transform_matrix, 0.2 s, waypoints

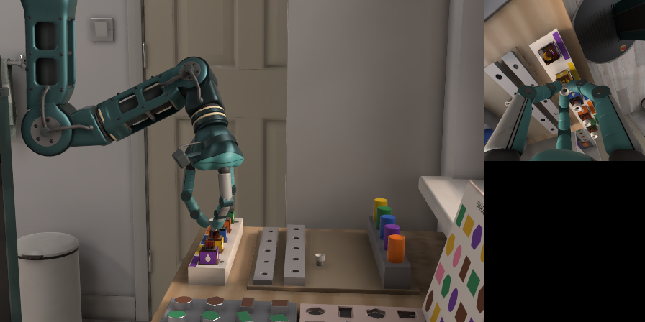R 341 -40 87, 0 0 -100, -52 85 0, 11, tips 0 -13 152, 13 7 152, -13 7 153. Base. Camera 471 -1232 422, -7 98 -19, 100 7 0
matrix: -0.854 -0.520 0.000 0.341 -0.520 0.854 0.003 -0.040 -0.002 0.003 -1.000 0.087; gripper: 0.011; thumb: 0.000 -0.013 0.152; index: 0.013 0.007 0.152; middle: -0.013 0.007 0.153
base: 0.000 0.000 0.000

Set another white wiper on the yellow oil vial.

matrix: -0.849 -0.528 0.001 0.341 -0.528 0.849 -0.007 -0.039 0.003 -0.006 -1.000 0.079; gripper: 0.000; thumb: 0.000 -0.003 0.148; index: -0.001 0.000 0.145; middle: 0.001 0.000 0.145
base: 0.000 0.000 0.001
